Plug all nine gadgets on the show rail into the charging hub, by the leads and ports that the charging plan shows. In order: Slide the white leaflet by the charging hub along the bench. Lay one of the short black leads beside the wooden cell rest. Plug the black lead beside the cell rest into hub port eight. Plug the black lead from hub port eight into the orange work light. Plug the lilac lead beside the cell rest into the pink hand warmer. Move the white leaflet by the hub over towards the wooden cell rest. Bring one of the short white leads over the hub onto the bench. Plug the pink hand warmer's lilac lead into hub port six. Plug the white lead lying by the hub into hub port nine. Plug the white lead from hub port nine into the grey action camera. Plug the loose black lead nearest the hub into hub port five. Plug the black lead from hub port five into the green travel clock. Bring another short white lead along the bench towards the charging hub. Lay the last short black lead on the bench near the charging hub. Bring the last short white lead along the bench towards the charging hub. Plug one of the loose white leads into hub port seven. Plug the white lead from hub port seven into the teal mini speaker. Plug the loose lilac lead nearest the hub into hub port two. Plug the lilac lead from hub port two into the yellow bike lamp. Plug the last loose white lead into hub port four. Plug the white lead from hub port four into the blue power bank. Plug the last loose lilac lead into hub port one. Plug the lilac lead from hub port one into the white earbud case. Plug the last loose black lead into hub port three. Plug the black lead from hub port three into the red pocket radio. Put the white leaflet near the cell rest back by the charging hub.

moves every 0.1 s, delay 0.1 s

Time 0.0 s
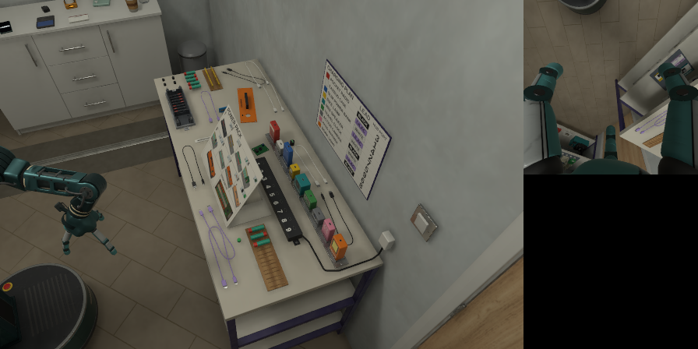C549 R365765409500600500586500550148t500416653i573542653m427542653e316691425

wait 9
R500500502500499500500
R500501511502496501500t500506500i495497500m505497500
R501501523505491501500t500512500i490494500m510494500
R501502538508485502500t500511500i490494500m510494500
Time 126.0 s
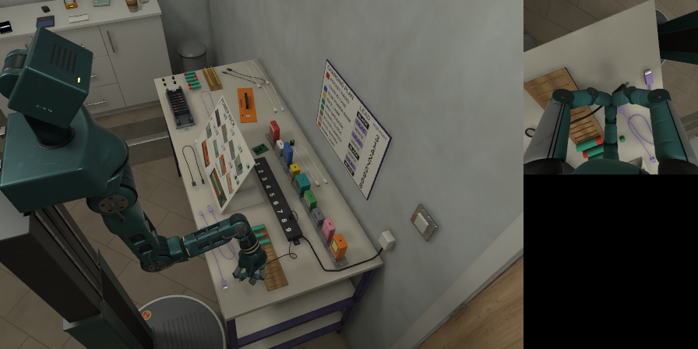C549 R489807399485598491414491550001t500492637i509505637m493504638e421750389

Ri510506507m512493489
Ri509505506
Ri498499503
Ri497498503
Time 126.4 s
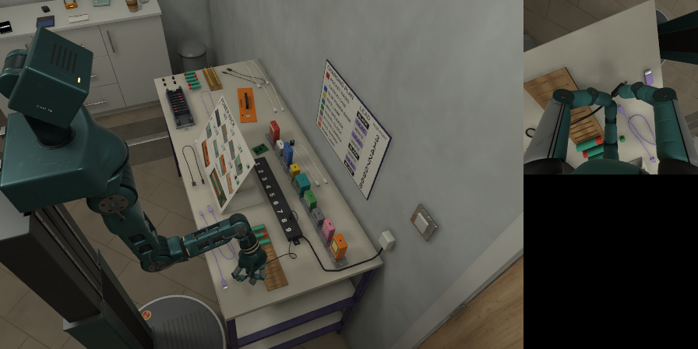C549 R489807399485598491414491550009t500493637i520511646m493504637e421750389

Ri497498503
Ri498499503
Ri499499503
Ri492496501
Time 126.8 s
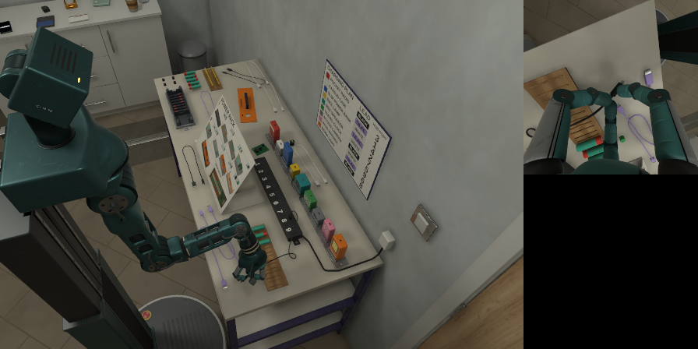C549 R489807399485598491414491550007t500492637i517510650m493504637e421750389

Ri492496501
hold
Ri492496500
Ri492496500
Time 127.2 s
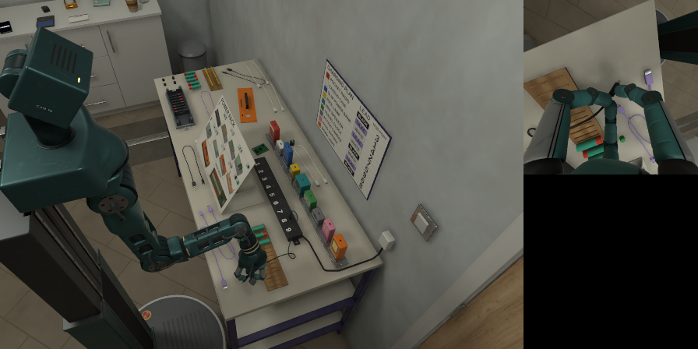C549 R489807399485598491414491550004t500492637i514508653m493504637e421750389

hold
Ri491495498
hold
hold
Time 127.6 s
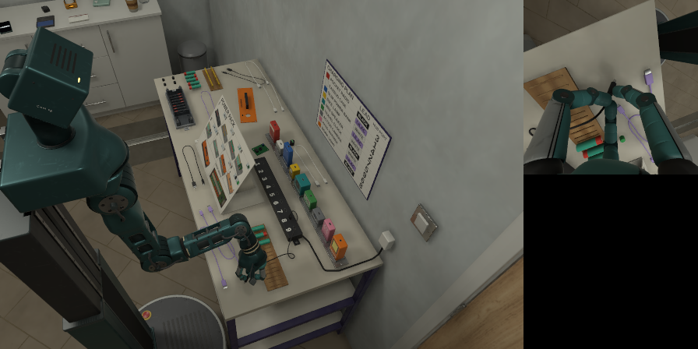C549 R489807399485598491414491550001t500492637i510506655m493504637e421750389

hold
R503490503500501499500
R506478507501501498500
R511464511502501497500
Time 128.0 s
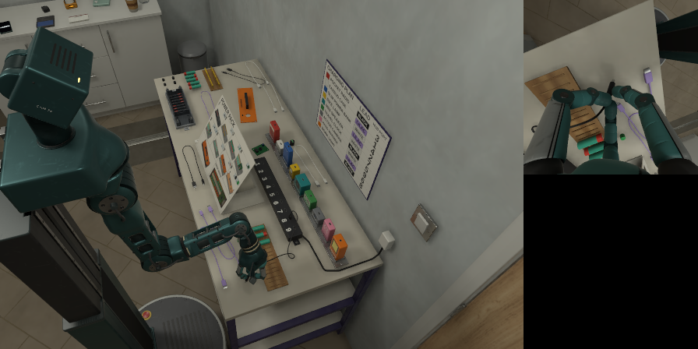C549 R490805400486599492414492551001t500492637i509505655m493504637e421750389

R514455513503501497500
R517450515504502496500
R518451516504502495500
R520452517504501495500
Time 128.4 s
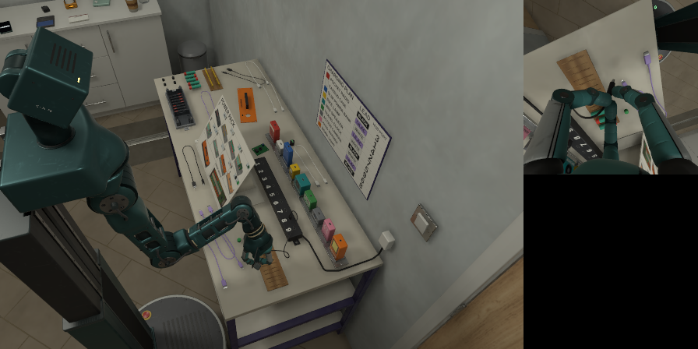C549 R496786405492600497415495552001t500492637i509505655m493504637e427750392

R523453518504501495500
R525455519505501494500
R528457519505501494500
R531459519505500494500
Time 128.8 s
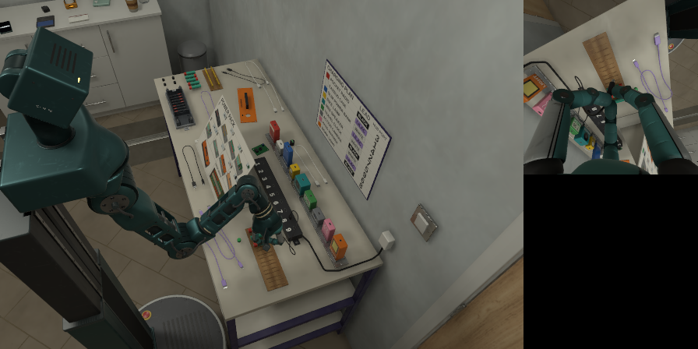C549 R506767413500600503415499553001t500492637i509505655m493504637e439746398

R534461520505500493500
R536466520505500493500
R539469520505500493500
R542474519505501493500
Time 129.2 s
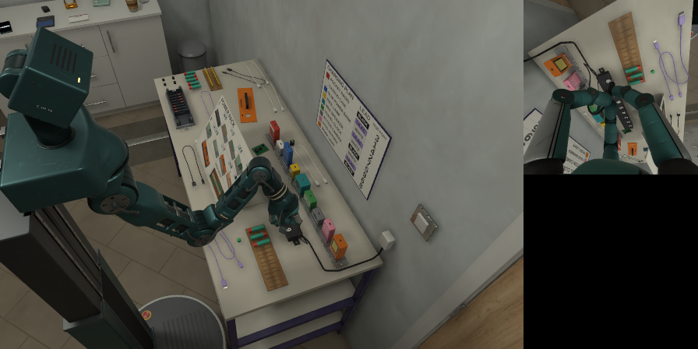C549 R521751422510599510416503554001t500492637i509505655m493504637e453739404

R546478519506501493500
R549486518506500493500
R550494515505500493500
R550506511505501494500
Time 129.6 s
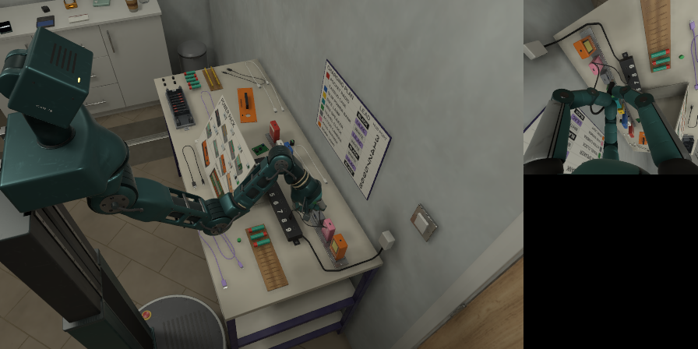C549 R540743430519597517416506554001t500492637i509505655m493504637e466730409

R549517508505501494500
R545529503506501495500
R539538498505502496500
R531546494505502497500
